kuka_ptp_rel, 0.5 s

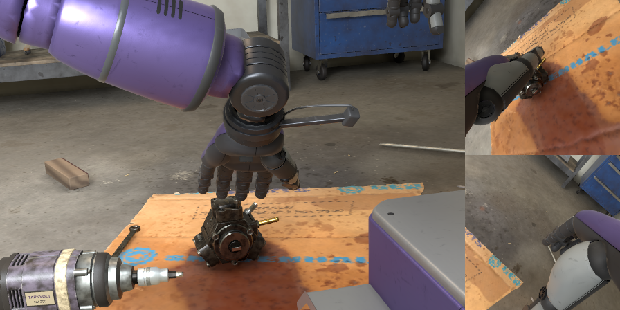R joints 65 20 -45 105 17 -94 47, 878 -142 458, 0 0 -100, 100 0 0, 168, tips 26 -19 216, 37 183 218, 7 183 219, -22 184 213, -49 181 180. L joints 66 52 -104 121 0 -70 92, 535 295 139, -7 8 -99, -99 9 7, 52, tips 97 -182 130, 47 -251 169, 9 -268 178, -31 -253 170, -70 -215 149. Torso joints 74. Camera -415 474 598, 95 -14 -30, -16 -98 -6

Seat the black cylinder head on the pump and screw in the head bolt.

L: PTP_REL {A1 0.40, A2 0.84, A3 0.74, A4 -0.92, A5 0.95, A6 1.78, A7 -1.00}
L: GRIP(50.4)
L: SET_middle({middle_x -1.2, middle_y 0.9, middle_z 0.0})
